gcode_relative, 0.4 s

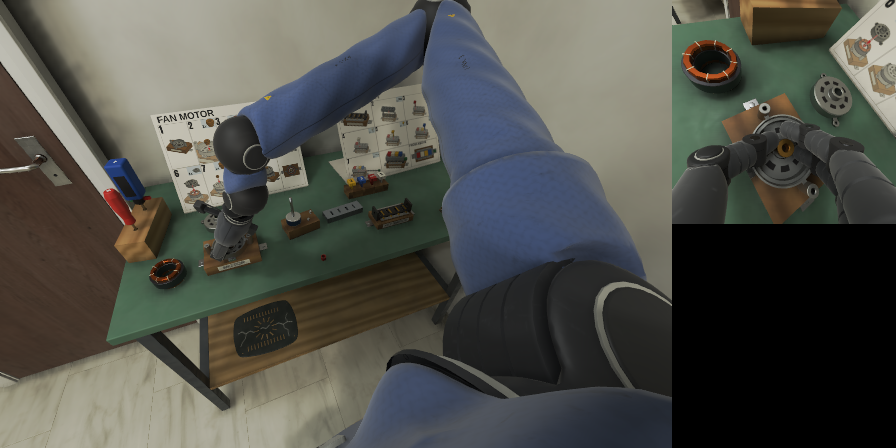R 671 -124 60, 55 17 -82, 59 -78 23, 8, tips 0 -18 176, 15 4 177, -15 23 179. Base. Camera 120 -57 571, 57 -45 -69, -62 -79 0

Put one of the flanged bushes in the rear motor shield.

G91 G1 X0.0 Y0.0 Z0.0 A0.0 B0.0 C0.0 S28.7
M100 (thumb) 0.0 -8.5 0.4
M100 (index) 0.0 15.7 1.0
M100 (middle) 0.0 2.5 -0.3
